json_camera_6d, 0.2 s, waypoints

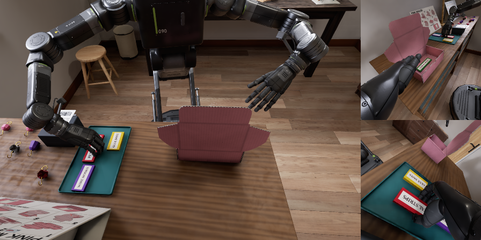R -343 108 807, 6 68 73, 100 -1 -8, 40, tips 15 17 124, 21 71 125, 4 72 125, -12 72 122, -27 70 110. L 289 -103 775, -36 42 83, 60 -57 55, 30, tips 56 -104 75, 27 -143 97, 5 -153 102, -17 -145 97, -40 -123 85. Base. Camera 1454, -4 -67 -74
{"right": {"position": [-0.343, 0.108, 0.807], "rotation": [0.048, -0.734, 0.677, 0.997, -0.007, -0.078], "gripper": 0.040, "thumb": [0.015, 0.017, 0.124], "index": [0.021, 0.071, 0.125], "middle": [0.004, 0.072, 0.125], "ring": [-0.012, 0.072, 0.122], "little": [-0.027, 0.070, 0.110]}, "left": {"position": [0.289, -0.103, 0.775], "rotation": [-0.711, -0.701, 0.050, 0.604, -0.574, 0.552], "gripper": 0.030, "thumb": [0.056, -0.104, 0.075], "index": [0.027, -0.143, 0.097], "middle": [0.005, -0.153, 0.102], "ring": [-0.017, -0.145, 0.097], "little": [-0.040, -0.123, 0.085]}, "base": [0.000, 0.000, 0.000]}

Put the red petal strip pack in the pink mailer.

{"right": {"position": [-0.342, 0.109, 0.809], "rotation": [0.047, -0.737, 0.675, 0.997, -0.011, -0.082], "gripper": 0.025, "thumb": [0.017, 0.039, 0.120], "index": [0.020, 0.058, 0.122], "middle": [0.004, 0.066, 0.124], "ring": [-0.012, 0.068, 0.121], "little": [-0.027, 0.068, 0.110]}, "left": {"position": [0.289, -0.103, 0.775], "rotation": [-0.711, -0.701, 0.049, 0.604, -0.574, 0.552], "gripper": 0.030, "thumb": [0.056, -0.104, 0.075], "index": [0.027, -0.143, 0.097], "middle": [0.005, -0.154, 0.102], "ring": [-0.017, -0.144, 0.098], "little": [-0.040, -0.123, 0.085]}, "base": [0.000, 0.000, 0.000]}
